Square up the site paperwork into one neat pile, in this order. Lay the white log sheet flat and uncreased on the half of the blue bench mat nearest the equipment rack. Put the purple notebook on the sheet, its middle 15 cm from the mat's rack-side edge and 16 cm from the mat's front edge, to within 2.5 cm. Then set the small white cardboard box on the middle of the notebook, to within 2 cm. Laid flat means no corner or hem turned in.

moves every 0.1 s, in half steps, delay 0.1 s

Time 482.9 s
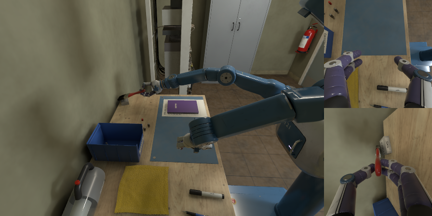C536 R461640502408536515536593494006t500488644i512512646m488511646e593596465 L527631368502585553599506487074t500546645i512455647m488455646e607552330

R525524486
R530518487500500502500
R534512487500500498500
R538504490501500496500
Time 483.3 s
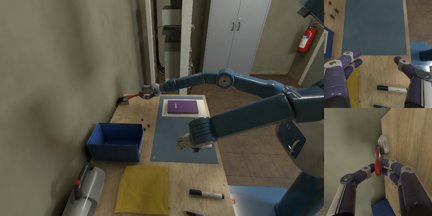C536 R460644501407535515534594493006t500488644i512512646m488511646e592600464 L527631368502585553599506487074t500546645i512455647m488455646e607552330

R542498490499500496500
R544494493499500494500
R545492497499500494500
R547490499499498492500
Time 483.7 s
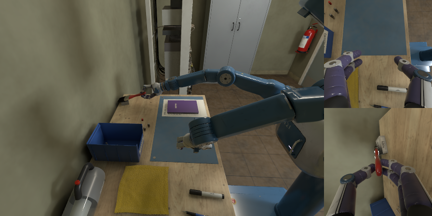C536 R462643501409539515538592493006t500488644i512512646m488511646e593597465 L527631368502585553599506487074t500546645i512455647m488455646e607552330

R546488501499496492500
R546488501499496492500
R546486503499496494500
R548488505499494494500
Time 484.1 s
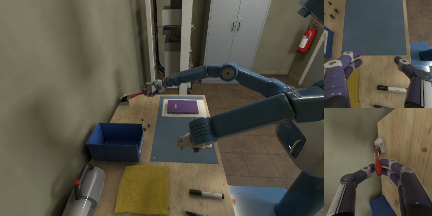C536 R467641503411544512544590494006t500488644i512512646m488511646e595591467 L527631368502585553599506487074t500546645i512455647m488455646e607552330

R545488507499494494500
R539488508499494494500
R532492505499496496500
R524494502500498498500
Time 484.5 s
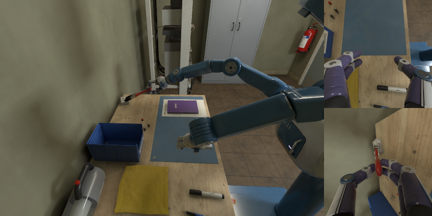C536 R473638505413549508549587495006t500488644i512512646m488511646e600585471 L527631368502585553599506487074t500546645i512455647m488455646e607552330

hold
R513498496500500500500
hold
R512500498
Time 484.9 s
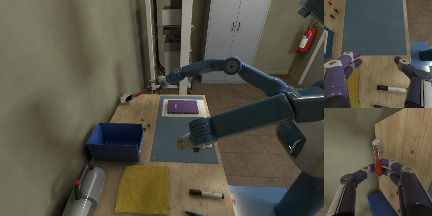C536 R474638505414550508550587495006t500488644i512512646m488511646e601584471 L527631368502585553599506487074t500546645i512455647m488455646e607552330

hold
R514498498500500502500
R516494499497502506500
R520492501496506510500
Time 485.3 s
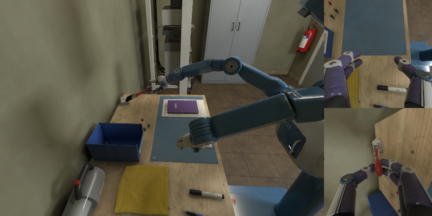C536 R474638505413549508549587495006t500488644i512512646m488511646e601584471 L527631368502585553599506487074t500546645i512455647m488455646e607552330

R523494510496510516500
R521504521498516516500
R517514533500518516500
R512522538502518514500
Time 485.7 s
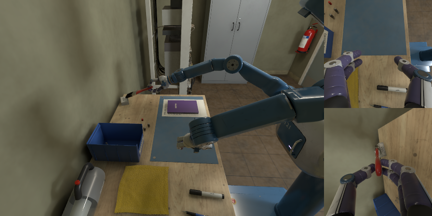C536 R474637511410540516539591488006t500488644i512512646m488511646e602584473 L527631368502585553599506487074t500546645i512455647m488455646e607552330

R511526536502516514500t500530481i500473486m500471483
R510528524502514512500
R511528508503510509500
R509528495503508507500
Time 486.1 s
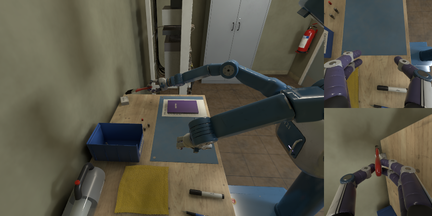C536 R472642519409534524531594485006t500488644i512512646m488511646e599590474 L527631368502585553599506487074t500546645i512455647m488455646e607552330

R505528491503506507500
R508526487
R512518486502502502500
R516508486
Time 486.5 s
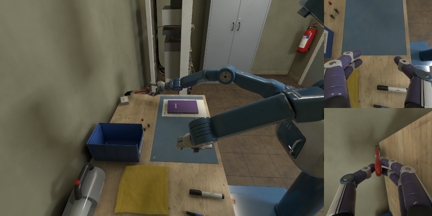C536 R469649520409531528528595486006t500488644i512512646m488511646e595599472 L527631368502585553599506487074t500546645i512455647m488455646e607552330

R520500487500502502500
hold
hold
R522498487502500502500
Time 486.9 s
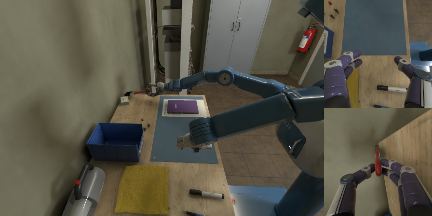C536 R469649520409530528527595485006t500488644i512512646m488511646e595600471 L527631368502585553599506487074t500546645i512455647m488455646e607552330

hold
R523498485
R523500485
R519506485502500502500
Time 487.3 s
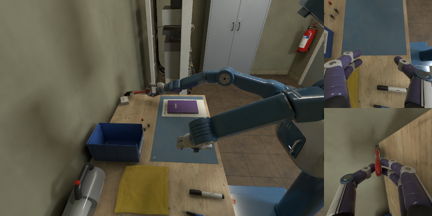C536 R469649520409529528526595486006t500488644i512512646m488511646e595600471 L527631368502585553599506487074t500546645i512455647m488455646e607552330

R517512484501498504500
R515512480501496506500
R518510476501492504500
R518502474502490502500
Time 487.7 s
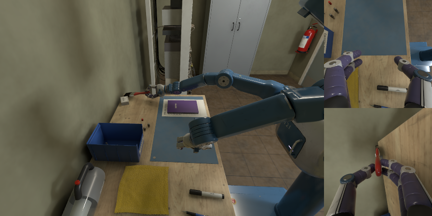C536 R467652518407527525524596488006t500488644i512512646m488511646e594604471 L527631368502585553599506487074t500546645i512455647m488455646e607552330

R522498475502488502500
R522496473500486502500
R522496473500488500500
R522498473500488500500
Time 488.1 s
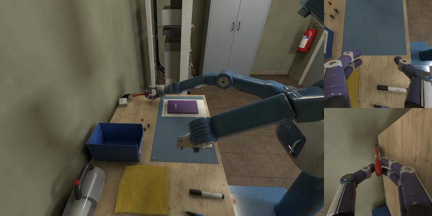C536 R467652515405526517525596490006t500488644i512512646m488511646e594605472 L527631368502585553599506487074t500546645i512455647m488455646e607552330

R521496471500488500500
R521498469500488500500
R519496467502486502500
R520496465502486502500
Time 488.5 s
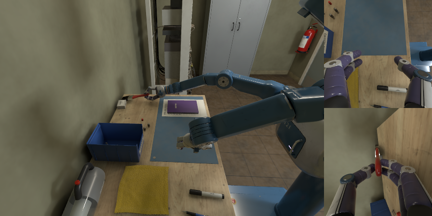C536 R467653511404526510526596492006t500488644i512512646m488511646e594605472 L527631368502585553599506487074t500546645i512455647m488455646e607552330

R520498465500488502500
R518496464500488500500
R518496462500488500500
R520496465500488502500
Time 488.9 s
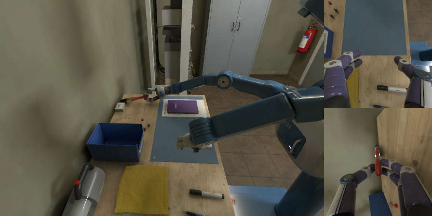C536 R466653506404526501526596495006t500488644i512512646m488511646e594605472 L527631368502585553599506487074t500546645i512455647m488455646e607552330

R521494467500486502500
R521496469500486500500
R523496471500486500500
R523496467500486502500
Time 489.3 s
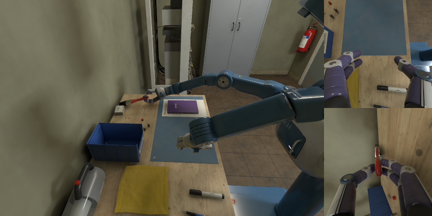C536 R466653499404526490527596497006t500488644i512512646m488511646e594606472 L527631368502585553599506487074t500546645i512455647m488455646e607552330

R525494469500486502500
R525494469502486502500
R525496471502486500500
R522496473500488500500
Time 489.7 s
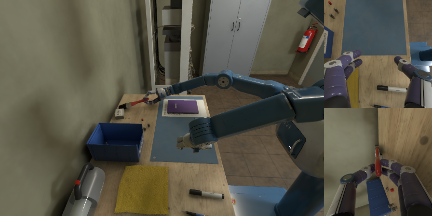C536 R467653494405525482526597500006t500488644i512512646m488511646e594605472 L527631368502585553599506487074t500546645i512455647m488455646e607552330

R521496479500492500500
R521494485500496502500
R520494491500498502500
hold
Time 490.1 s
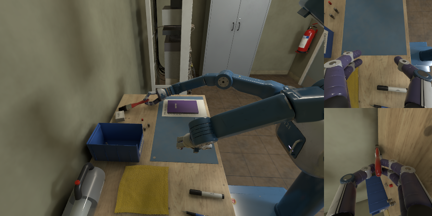C536 R468653492406525476526597501006t500488644i512512646m488511646e594606472 L527631368502585553599506487074t500546645i512455647m488455646e607552330

hold
Rt500530483
hold
hold
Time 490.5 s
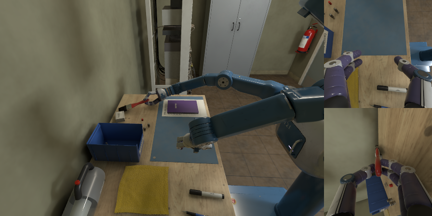C536 R468653492406525476526597501006t500488644i512512646m488511646e594606472 L527631368502585553599506487074t500546645i512455647m488455646e607552330

R520496491
Rt500531481
hold
hold
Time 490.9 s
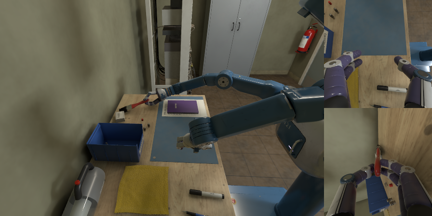C536 R468653491406525476526597501006t500487645i512512645m488510646e594605472 L527631368502585553599506487074t500546645i512455647m488455646e607552330

R519486493500502498500
R519476493501504496500
R518464491503506494500
R518454489503506492500
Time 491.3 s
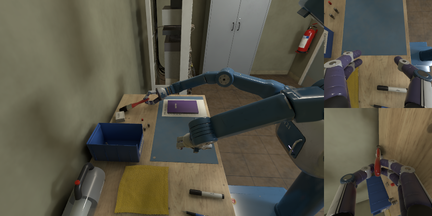C536 R468650491406527478528596501006t500487645i512512645m488510646e595602472 L527631368502585553599506487074t500546645i512455647m488455646e607552330

R517444484502508490500
R515446480502508490500
R507454467502508490500
R501464452502508488500
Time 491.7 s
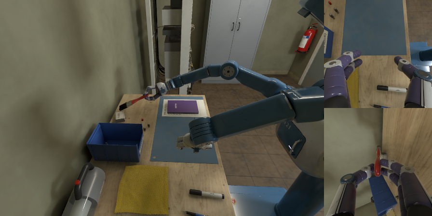C536 R468639487408535484536593500006t500487645i512512645m488510646e598588469 L527631368502585553599506487074t500546645i512455647m488455646e607552330

R497472439502508488500
R494474434502508488500
R494476432502508488500
R494476432502508488500
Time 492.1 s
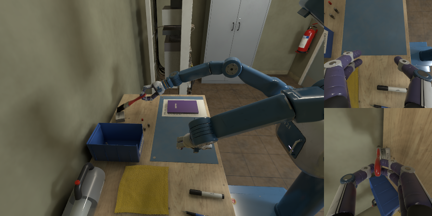C536 R464633474411545490545589499006t500487645i512512645m488510646e596582460 L527631368502585553599506487074t500546645i512455647m488455646e607552330

R496480437502506490500
R497486443499506492500
R499502457499504494500
R501516470499502496500
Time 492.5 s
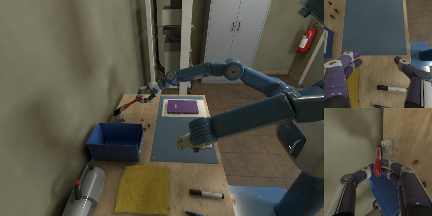C536 R460631463414551494551586498006t500487645i512512645m488510646e593582451 L527631368502585553599506487074t500546645i512455647m488455646e607552330

R505526481
R510528489
R513524494
R517522497
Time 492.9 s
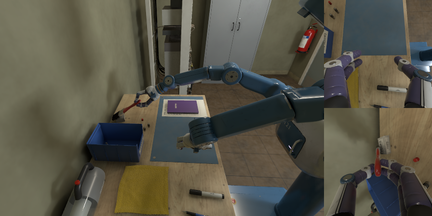C536 R458636461415552494552585497006t500487645i512512645m488510646e591586449 L527631368502585553599506487074t500546645i512455647m488455646e607552330

R519518497
R520512499
R520504499500498500500
R522498501500498498500
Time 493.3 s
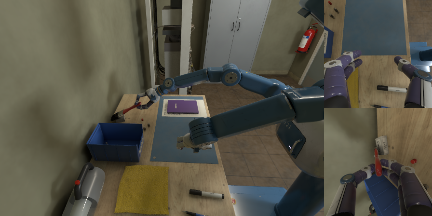C536 R459639461415552494552585498006t500488644i512512646m488511646e590588449 L527631368502585553599506487074t500546645i512455647m488455646e607552330

R525494506501496496500
R529492509501496496500
R531494511499496496500
R531496511499494496500
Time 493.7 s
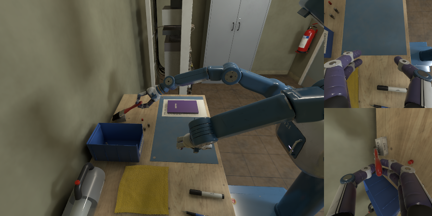C536 R460638463416554493554584499006t500488644i512512646m488511646e591586451 L527631368502585553599506487074t500546645i512455647m488455646e607552330

R530496513501494494500
R532498515501494494500
R538498518499492494500
R541498521499492494500
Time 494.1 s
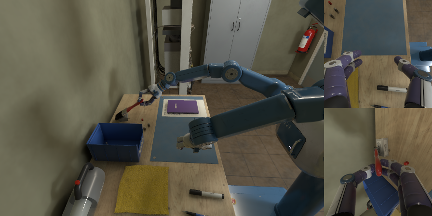C536 R463637466418557490557582502006t500488644i512512646m488511646e593585454 L527631368502585553599506487074t500546645i512455647m488455646e607552330

R541500521499492494500
R541500523499492492500
R541500523501492492500
R541502521501492492500
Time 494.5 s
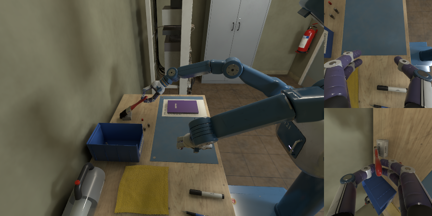C536 R469635472421560485560580505006t500488644i512512646m488511646e595582458 L527631368502585553599506487074t500546645i512455647m488455646e607552330

R539502520499492492500
R538502518499492492500
R532504513499494494500
R527506506501496496500
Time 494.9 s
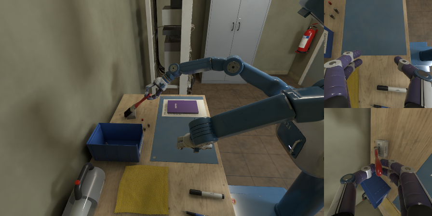C536 R474634477425563481563577509006t500488644i512512646m488511646e598581463 L527631368502585553599506487074t500546645i512455647m488455646e607552330

hold
R517506497
R515506496498500498500
hold
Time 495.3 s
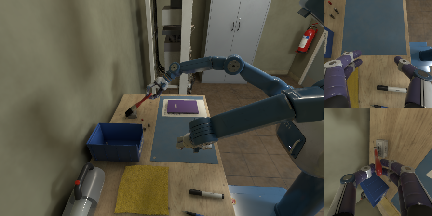C536 R475634477426564480563577511006t500488644i512512646m488511646e599580464 L527631368502585553599506487074t500546645i512455647m488455646e607552330

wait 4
R515508496
hold
hold
hold
R520504499
R526500504500502498500
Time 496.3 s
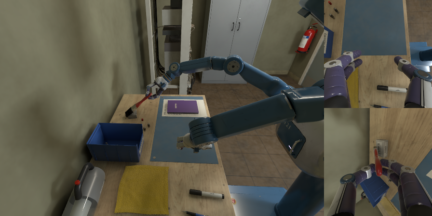C536 R475634477426564480563577510006t500488644i512512646m488511646e598580464 L527631368502585553599506487074t500546645i512455647m488455646e607552330

R537494510501504496500
R548494514501506496500
R554492517501506496500
R554490518503506496500
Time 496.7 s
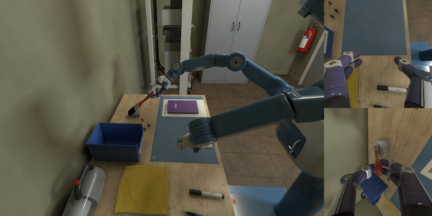C536 R480633479426565482564576509006t500488644i512512646m488511646e603575466 L527631368502585553599506487074t500546645i512455647m488455646e607552330

R552492518503506496500
R550494518501506496500
R552494518501506496500
R552494518
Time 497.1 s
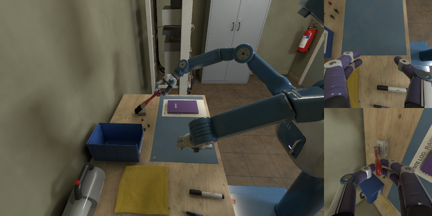C536 R491632483427567485566574507006t500488644i512512646m488511646e614566471 L527631368502585553599506487074t500546645i512455647m488455646e607552330

R550496518500506498500
R546496515
R539496512500504498500
R527496508
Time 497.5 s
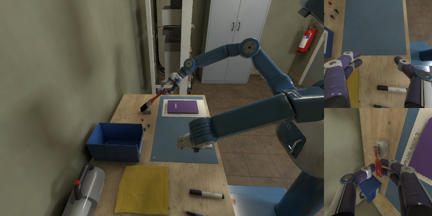C536 R500631486427567487567574505006t500488644i512512646m488511646e622562476 L527631368502585553599506487074t500546645i512455647m488455646e607552330

R513492506
R506486503501502496500i500473485m500472484
R500472500
R498460498
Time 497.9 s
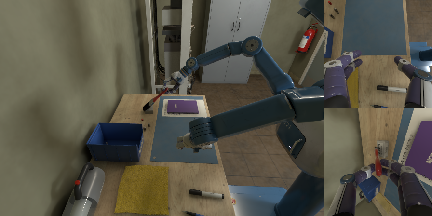C536 R501630487427568488568573505006t500488644i512512646m488511646e623562477 L527631368502585553599506487074t500546645i512455647m488455646e607552330

R503450496
R507448495
R509456497
R510470500
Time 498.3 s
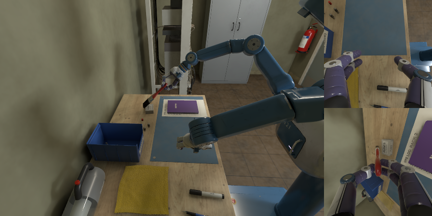C536 R500621486428568488568573505006t500488644i512512646m488510646e624559474 L527631368502585553599506487074t500546645i512455647m488455646e607552330

R508484499500500502500
hold
hold
R508496503
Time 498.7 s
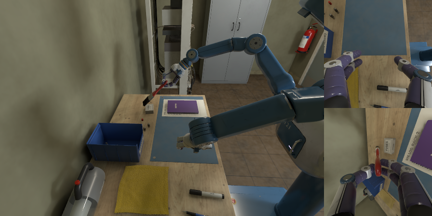C536 R501618486428568488568573505006t500488644i512512646m488510646e625558473 L527631368502585553599506487074t500546645i512455647m488455646e607552330

R508496501
R511498492500496502500
R517500480500490502500
R526502464499482504500
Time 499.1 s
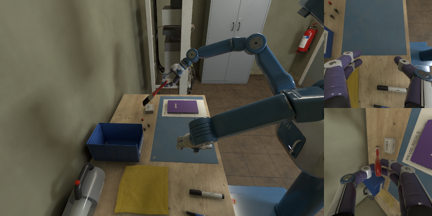C536 R501617485427568487567574506006t500488644i512512646m488510646e625558474 L527631368502585553599506487074t500546645i512455647m488455646e607552330

R532502448497474504500
R538502439497468504500
R538502435497466506500
R539502433497466506500
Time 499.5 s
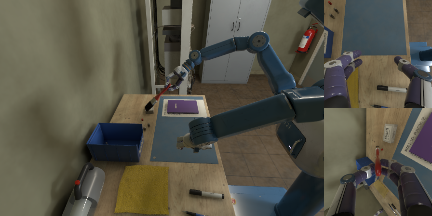C536 R506618474429566473564575517006t500488644i512512646m488510646e629556475 L527631368502585553599506487074t500546645i512455647m488455646e607552330

R538504435497466506500
R539504433497464506500
R536504435497466506500
R535504433497466506500
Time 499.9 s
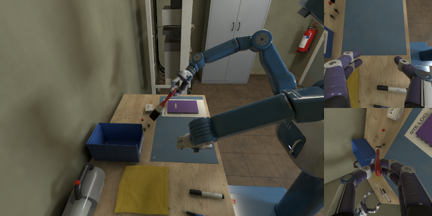C536 R513620459436562455554578531006t500488644i512512646m488510646e631555475 L527631368502585553599506487074t500546645i512455647m488455646e607552330

R535504431497466506500
R533506428497464506500
R529506428497466504500
R526508425497468504500
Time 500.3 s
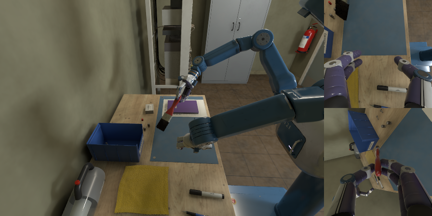C536 R521621441449559437540581543006t500488644i512512646m488510646e629553469 L527631368502585553599506487074t500546645i512455647m488455646e607552330

R526508421495466505500
R526508423495466505500
R524510423497468506500
R524510421497468506500
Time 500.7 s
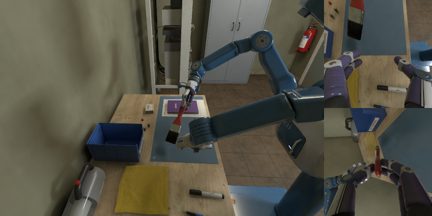C536 R525623426462556427528583549006t500488644i512512646m488510646e624552463 L527631368502585553599506487074t500546645i512455647m488455646e607552330

R524510421497466506500
R524508423497468506500
R523508429497470504500
R516504448497478504500
